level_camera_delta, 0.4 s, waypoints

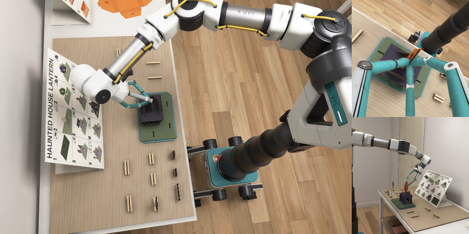R 13 980 412, 65 75 12, 17 1 -98, 0, tips 0 -8 199, 5 2 198, -4 2 199. Base. Camera 1174, 12 94 33, 99 -12 0

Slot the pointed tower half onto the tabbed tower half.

R500513501500500500505t499516494i495490497m509487494
